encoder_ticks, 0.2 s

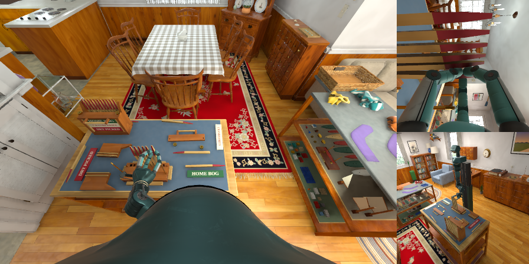R joints -64 -9 119 -38 -69 85, 417 230 1075, 100 -9 -3, -2 -53 85, 8, tips 0 -9 150, 8 5 150, -16 9 153. Torso joints 793. Base. Camera 103 1 1679, 59 1 -81, 1 -100 0
1322,1944,3404,1614,1263,3016,8,0,-9,150,8,5,150,-16,9,153,793,0,0,2048

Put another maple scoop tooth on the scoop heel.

1320,1946,3393,1611,1267,3022,0,0,-4,148,1,1,146,-3,2,146,793,0,0,2048
